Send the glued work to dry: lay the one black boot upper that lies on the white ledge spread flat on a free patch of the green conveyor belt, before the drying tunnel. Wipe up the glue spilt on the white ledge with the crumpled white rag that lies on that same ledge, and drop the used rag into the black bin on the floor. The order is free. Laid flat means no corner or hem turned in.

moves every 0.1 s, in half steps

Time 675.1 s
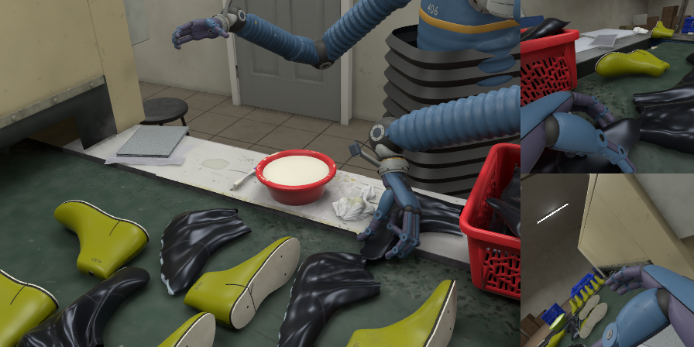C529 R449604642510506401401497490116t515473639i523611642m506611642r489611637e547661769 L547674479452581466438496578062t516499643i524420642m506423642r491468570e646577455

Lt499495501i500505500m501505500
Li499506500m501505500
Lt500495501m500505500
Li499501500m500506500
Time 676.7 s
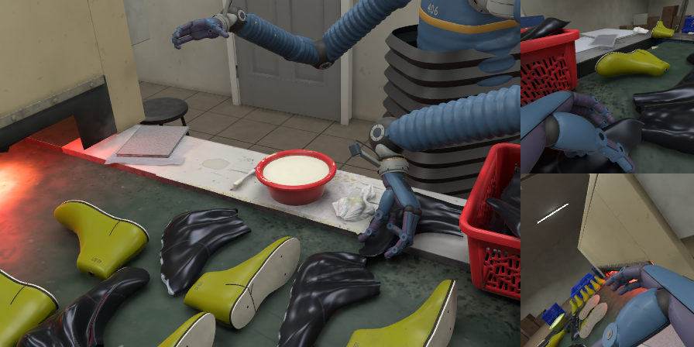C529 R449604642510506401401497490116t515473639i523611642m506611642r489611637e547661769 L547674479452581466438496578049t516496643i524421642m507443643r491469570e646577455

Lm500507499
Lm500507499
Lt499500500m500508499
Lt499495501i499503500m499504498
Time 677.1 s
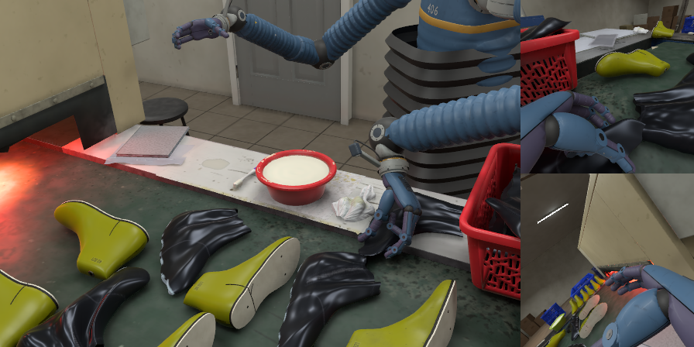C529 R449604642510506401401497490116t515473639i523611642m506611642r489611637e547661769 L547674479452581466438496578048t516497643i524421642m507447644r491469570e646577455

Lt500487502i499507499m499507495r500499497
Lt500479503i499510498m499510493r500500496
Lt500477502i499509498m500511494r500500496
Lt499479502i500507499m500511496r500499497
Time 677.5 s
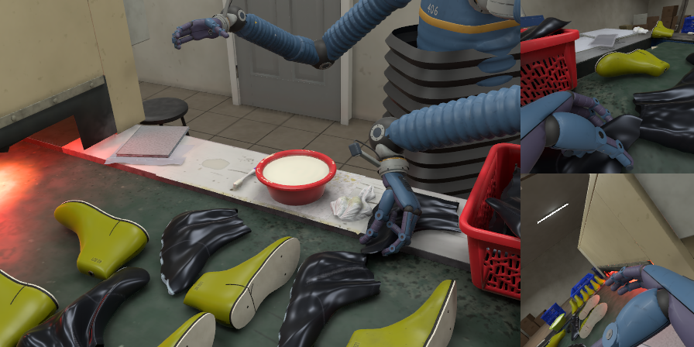C529 R449604642510506401401497490116t515473639i523611642m506611642r489611637e547661769 L547674479452581466438496578031t517487645i523431640m506451640r491468566e646577455

Lt499482501i500506500m499511497r500499496
L500498502500500500500t498484500i500507500m499512497
Lt498485499i500506499m499513496r500499497
Lt499485499i500506499m499512496r500499497
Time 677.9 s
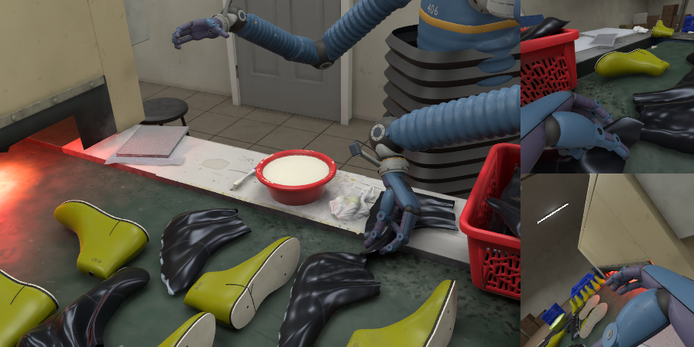C529 R449604642510506401401497490116t515473639i523611642m506611642r489611637e547661769 L547674479452581467438496578013t517476646i523438641m506457641r491467562e647577455

Lt499485499i500506499r500499497
Lt499484499i499507499m500510495r500499498
Lt499484499r500498498
Lt499483499i499507498
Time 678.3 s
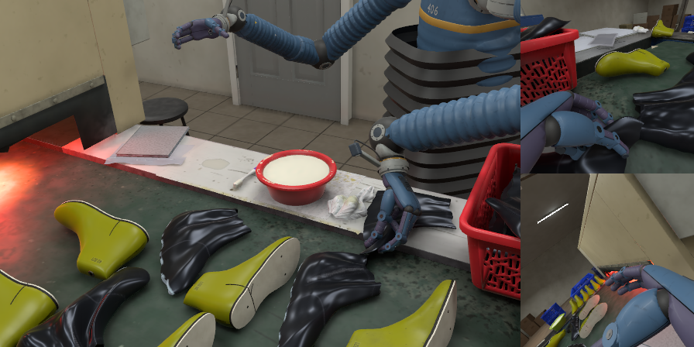C529 R449604642510506401401497490116t515473639i523611642m506611642r489611637e547661769 L547674479452581467438496578009t518475645i523441640m506460641r491466559e647577455

L502492502t498482499i500505499
L500470502i499505499
L498446502
L498422502t498482499
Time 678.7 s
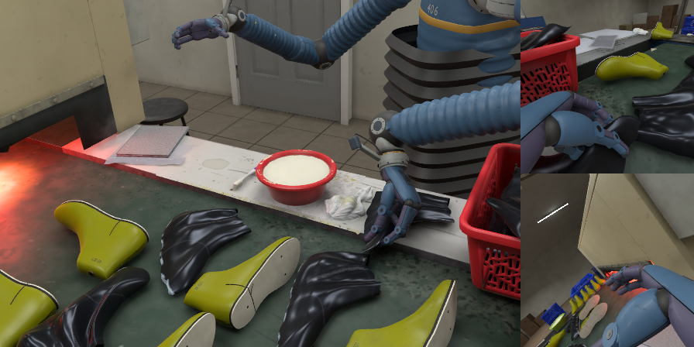C529 R449604641510506401401497490116t515473639i523611642m506611642r489611637e547661769 L546671479452581467438496578007t518474645i523444640m508460641r491464557e649577455

L498410502
L494404501
L488404502500502500500t498482499
L477406504500506500500i499504499
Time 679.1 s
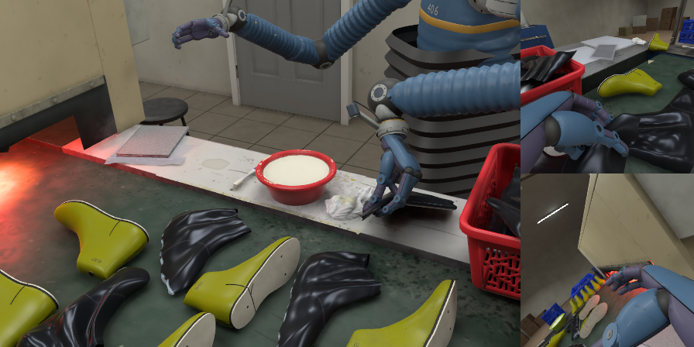C529 R449604642510506401401497490116t515473639i523611642m506611642r489611637e547661769 L545650479452581467438496579006t518473645i523444640m508460641r491464558e655575456

L465406507498510500500
L450408508498514502500e476478498
L438410510500518502500m497508495e468474497
L429412513500520500500i499505499e459474502
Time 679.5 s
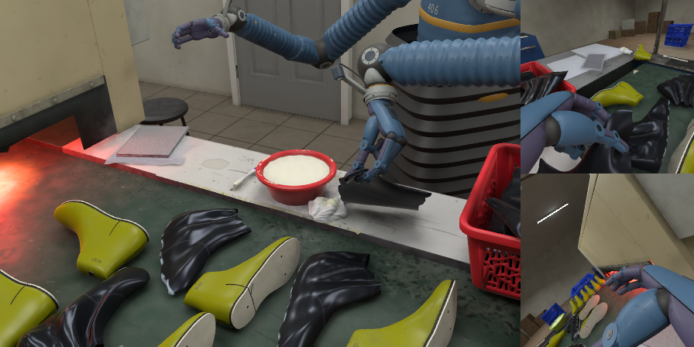C529 R449603642510506401401497490116t515473639i523611642m506611642r489611637e547661769 L534631480449581471446496584004t519471645i523445640m508460642r491464558e652571456

L427418513500522500500e455476503
L425418512500522500500e457470501
L431422511500520502500
L446438512500516502500
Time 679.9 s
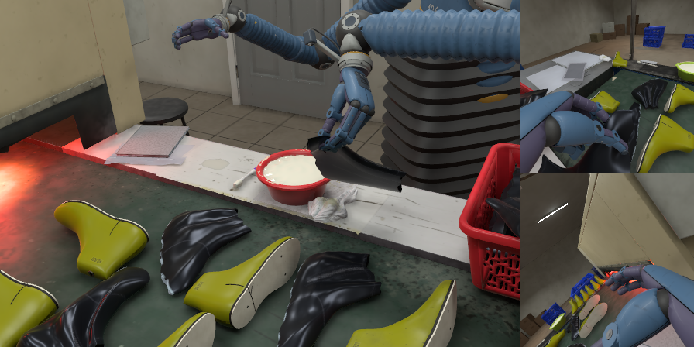C529 R449604642510506401401497490116t515473639i523611642m506611642r489611637e547661769 L518615483445581480460496592003t519471645i522446640m506459642r491464558e644565456

L462456508500512500500
L483474503
hold
L502496502
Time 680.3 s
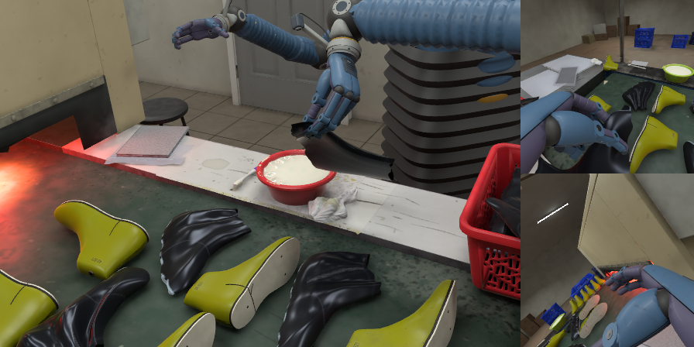C529 R449604642510506401401497490116t515473639i523611642m506611642r489611637e547661769 L513609484444581483465496593003t519471645i522446640m506459642r491464558e641563456

hold
L501496504
hold
hold
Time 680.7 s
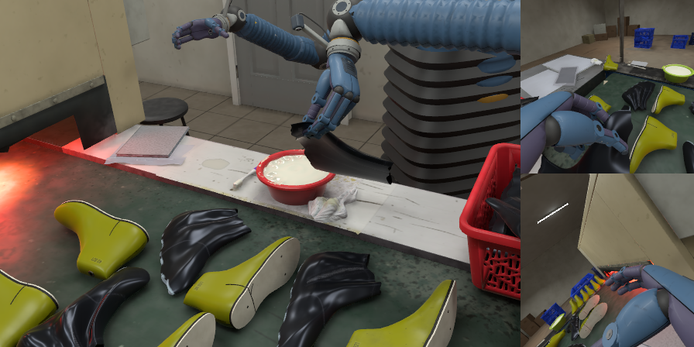C529 R449604642510506401401497490116t515473639i523611642m506611642r489611637e547661769 L513610484444581482465496593003t519471645i522446640m506459642r491464558e640563456

L501496504
hold
hold
hold
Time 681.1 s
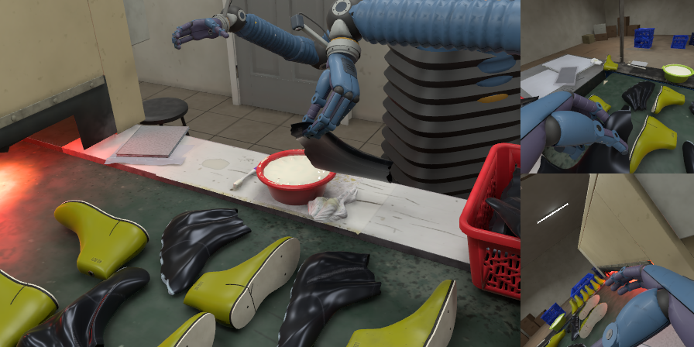C529 R449604642510506401401497490116t515473639i523611642m506611642r489611637e547661769 L513610484444581482465496593003t519471645i522446640m506459642r491464558e640563456

hold
hold
hold
hold
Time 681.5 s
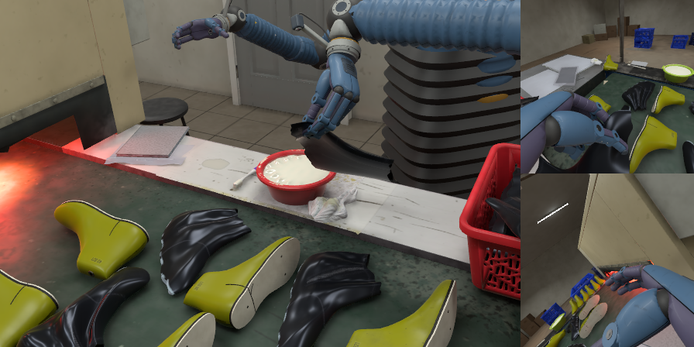C529 R449604642510506401401497490116t515473639i523611642m506611642r489611637e547661769 L513610484444581482465496593003t519471645i522446640m506459642r491464558e640563456

hold
hold
hold
hold
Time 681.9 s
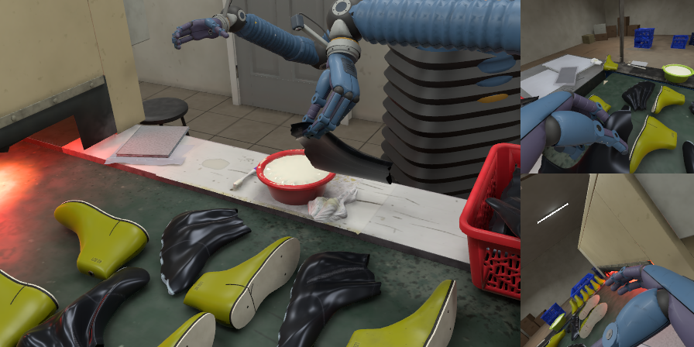C529 R449604642510506401401497490116t515473639i523611642m506611642r489611637e547661769 L513610484444581482465496593003t519471645i522446640m506459642r491464558e640563456

hold
hold
hold
hold
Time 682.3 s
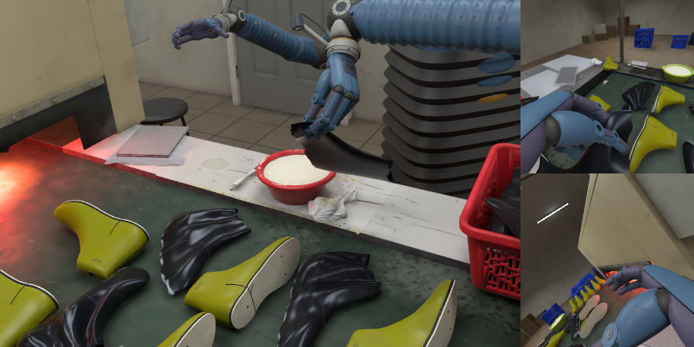C529 R449604642510506401401497490116t515473639i523611642m506611642r489611637e547661769 L513610484444581482465496593003t519471645i522446640m506459642r491464558e640563456

hold
hold
hold
hold
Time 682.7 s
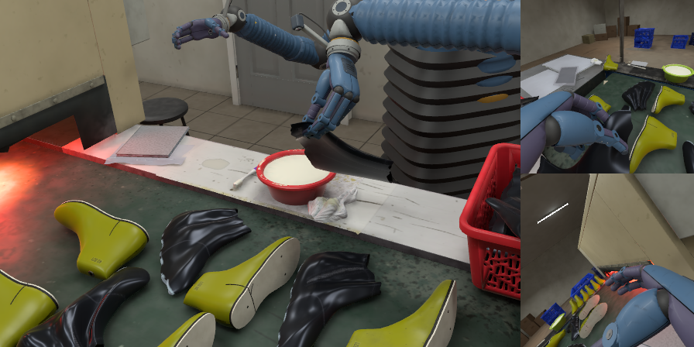C529 R449604642510506401401497490116t515473639i523611642m506611642r489611637e547661769 L513610484444581482465496593003t519471645i522446640m506459642r491464558e640563456

hold
hold
hold
hold
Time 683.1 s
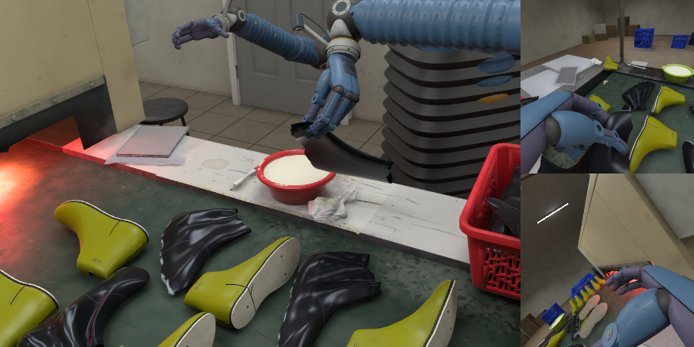C529 R449604642510506401401497490116t515473639i523611642m506611642r489611637e547661769 L513610484444581482465496593003t519471645i522446640m506459642r491464558e640563456

hold
hold
hold
hold
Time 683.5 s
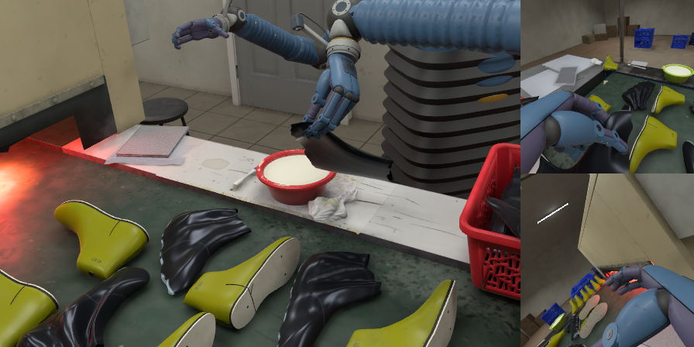C529 R449604642510506401401497490116t515473639i523611642m506611642r489611637e547661769 L513610484444581482465496593003t519471645i522446640m506459642r491464558e640563456

hold
hold
hold
hold
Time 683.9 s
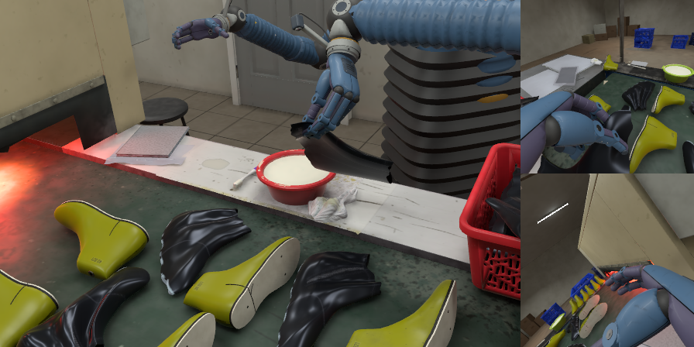C529 R449604642510506401401497490116t515473639i523611642m506611642r489611637e547661769 L513610484444581482465496593003t519471645i522446640m506459642r491464558e640563456

hold
hold
hold
hold
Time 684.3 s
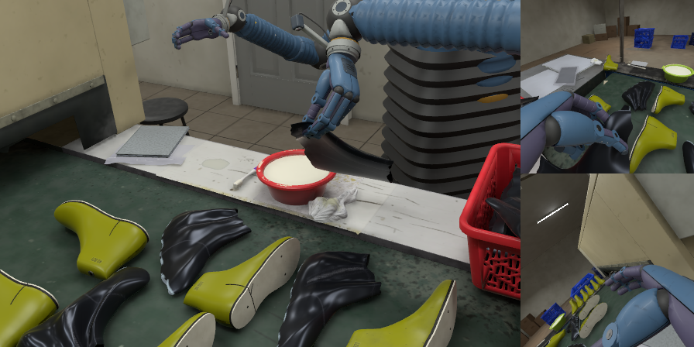C529 R449604642510506401401497490116t515473639i523611642m506611642r489611637e547661769 L513610484444581482465496593003t519471645i522446640m506459642r491464558e640563456

hold
hold
hold
hold
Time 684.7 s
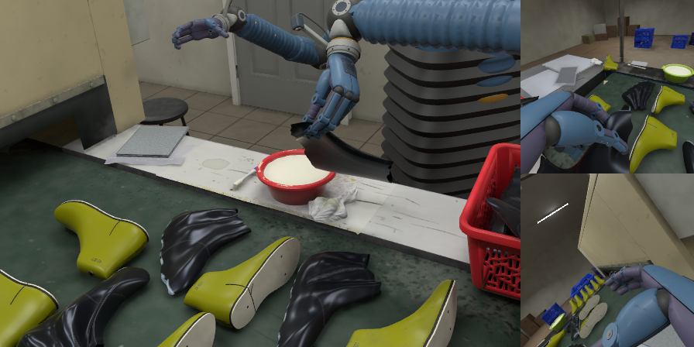C529 R449604642510506401401497490116t515473639i523611642m506611642r489611637e547661769 L513610484444581482465496593003t519471645i522446640m506459642r491464558e640563456

hold
hold
hold
hold
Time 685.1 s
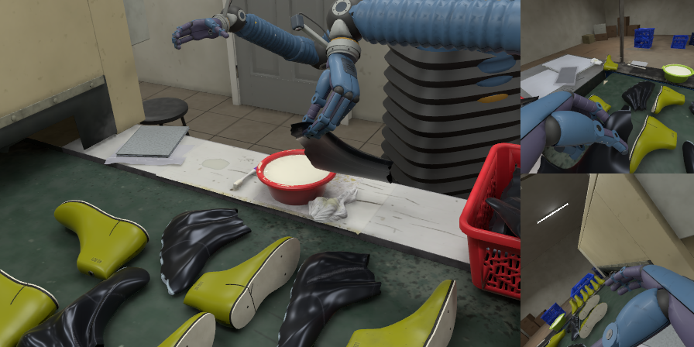C529 R449604642510506401401497490116t515473639i523611642m506611642r489611637e547661769 L513610484444581482465496593003t519471645i522446640m506459642r491464558e640563456

hold
hold
hold
hold
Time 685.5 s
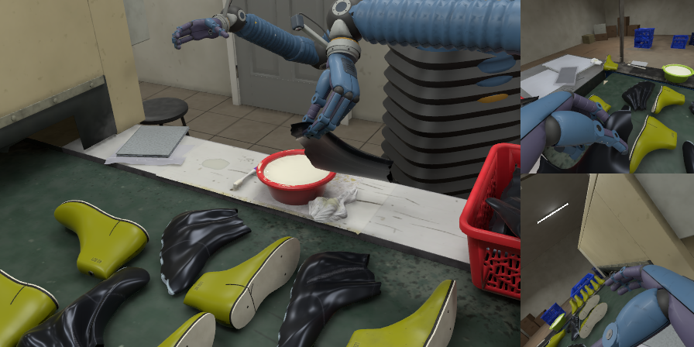C529 R449604642510506401401497490116t515473639i523611642m506611642r489611637e547661769 L513610484444581482465496593003t519471645i522446640m506459642r491464558e640563456

hold
hold
hold
hold
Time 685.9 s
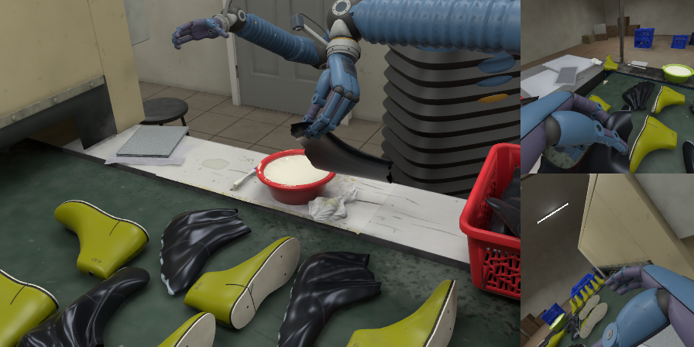C529 R449604642510506401401497490116t515473639i523611642m506611642r489611637e547661769 L513610484444581482465496593003t519471645i522446640m506459642r491464558e640563456

hold
hold
hold
hold
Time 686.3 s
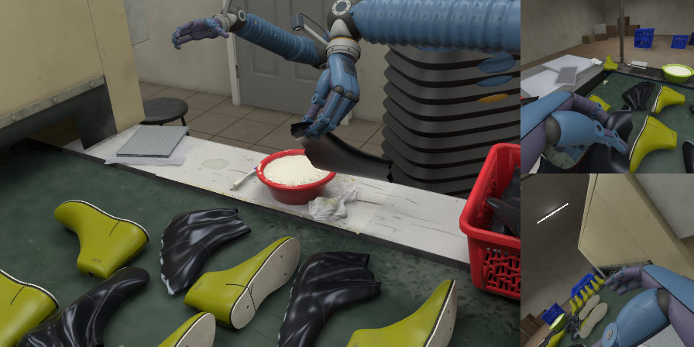C529 R449604642510506401401497490116t515473639i523611642m506611642r489611637e547661769 L513610484444581482465496593003t519471645i522446640m506459642r491464558e640563456

hold
hold
hold
hold
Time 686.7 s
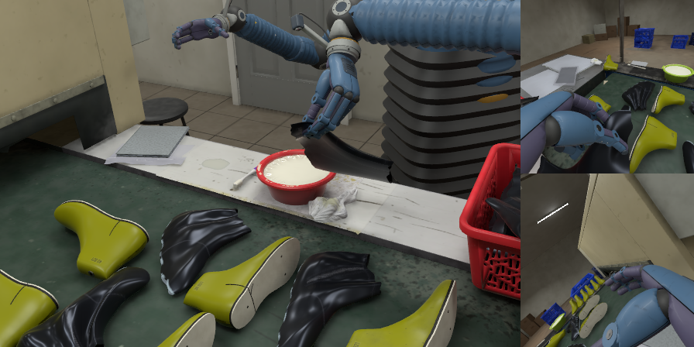C529 R449604642510506401401497490116t515473639i523611642m506611642r489611637e547661769 L513610484444581482465496593003t519471645i522446640m506459642r491464558e640563456

hold
hold
hold
hold
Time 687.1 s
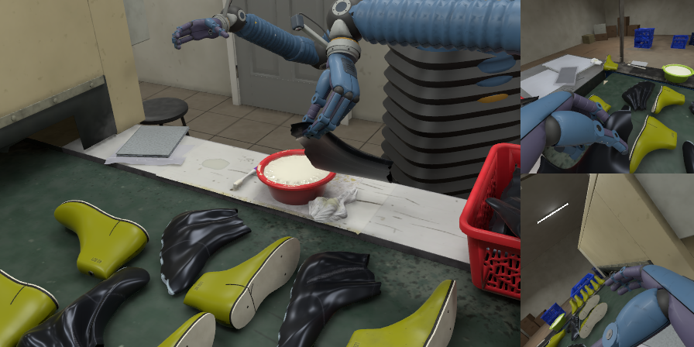C529 R449604642510506401401497490116t515473639i523611642m506611642r489611637e547661769 L513610484444581482465496593003t519471645i522446640m506459642r491464558e640563456

hold
hold
L484494514500508500500
L459494526500518500500
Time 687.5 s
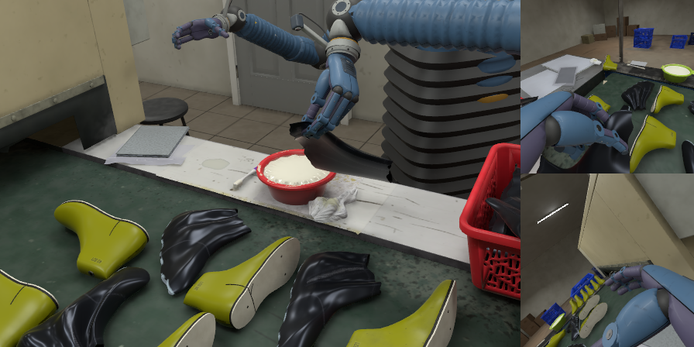C529 R449604642510506401401497490116t515473639i523611642m506611642r489611637e547661769 L512610484444581483465496594003t519471645i522446640m506459642r491464558e639563456

L438496537500526500500
L422496544500532500500
L413494549500536500500e442478509
L411496551500536500500e435480512
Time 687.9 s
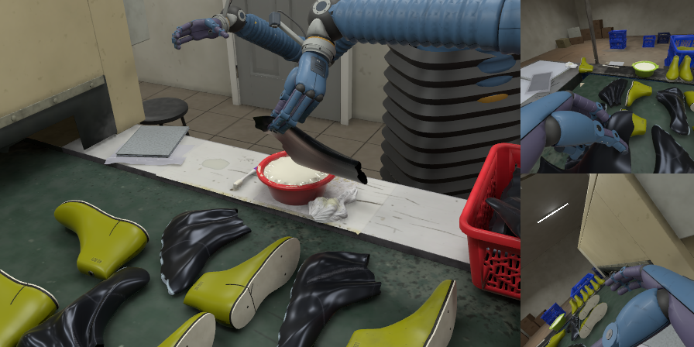C529 R449604642510506401401497490116t515473639i523611642m506611642r489611637e547661769 L498610493442581494485496599003t519471645i522446640m506459642r491464558e629559458

L411494551500536502500e437480514
L411494551502536502500
L411496551502538500500
L409494550500538500500
